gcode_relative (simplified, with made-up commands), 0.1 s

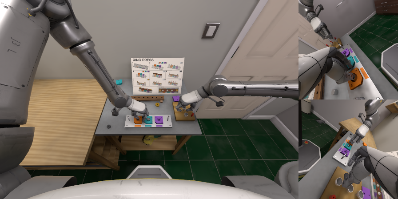R 472 -213 93, 0 1 -100, 0 100 1, 15, tips 16 29 122, 18 72 123, 7 47 80, -11 44 71. L 448 54 50, 0 1 -100, 0 100 1, 15, tips 16 -35 134, 25 -66 136, 7 -67 135, -11 -43 72. Base. Head 0 50. Camera 132 -2 607, 64 0 -77, 0 -100 0

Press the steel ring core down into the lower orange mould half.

T1 G91 G1 X0.0 Y0.0 Z0.0 A0.0 B0.0 C0.0 S14.6
T2 G91 G1 X0.2 Y0.8 Z-2.9 A0.0 B0.0 C0.0 S15.7
